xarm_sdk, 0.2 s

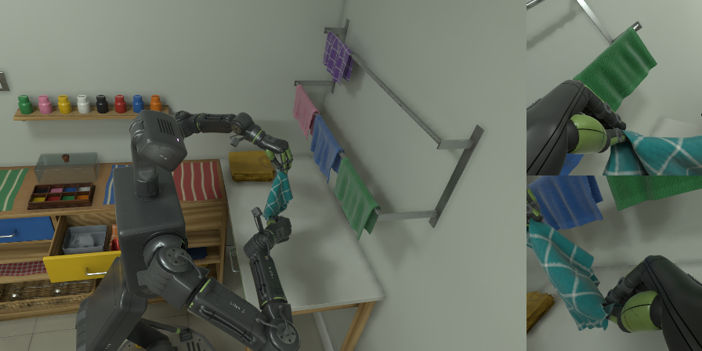R 437 36 441, 12 86 -49, 99 -7 11, 0, tips 15 41 125, 21 51 126, 5 48 126, -12 47 121, -27 49 110. L 498 140 575, 35 -36 -87, -61 62 -50, 0, tips 15 -42 125, 21 -53 126, 4 -51 126, -12 -47 122, -28 -49 109. Base. Camera -15 -852 1383, 32 73 -60, 94 -33 10
right.set_servo_cartesian([436.6, 35.7, 441.1, 167.5, -59.7, 96.7])
right.set_gripper_position(0)
right.move_thumb(14.9, 41.2, 124.6)
right.move_index(21.0, 51.0, 125.7)
right.move_middle(4.6, 48.5, 126.5)
right.move_ring(-12.1, 47.3, 121.1)
right.move_little(-27.1, 49.3, 109.6)
left.set_servo_cartesian([498.4, 140.1, 574.6, -150.1, -0.3, -135.5])
left.set_gripper_position(0)
left.move_thumb(14.8, -41.6, 125.5)
left.move_index(21.0, -53.0, 126.4)
left.move_middle(4.2, -50.6, 125.8)
left.move_ring(-12.5, -46.9, 121.7)
left.move_little(-28.0, -49.2, 109.3)
base.move(0.0, 0.0, 0.0)

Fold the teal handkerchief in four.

right.set_servo_cartesian([437.8, 25.1, 458.5, 166.3, -52.6, 96.2])
right.move_thumb(17.6, 64.8, 114.5)
right.move_index(19.6, 37.1, 119.6)
right.move_middle(4.6, 41.0, 122.6)
right.move_ring(-12.1, 47.2, 121.1)
left.set_servo_cartesian([498.9, 150.1, 565.8, -149.4, -0.4, -135.3])
left.move_thumb(17.5, -67.2, 115.0)
left.move_index(19.2, -37.3, 120.2)
left.move_middle(4.4, -43.6, 122.1)
left.move_ring(-12.5, -47.1, 121.7)
left.move_little(-27.9, -49.9, 109.3)
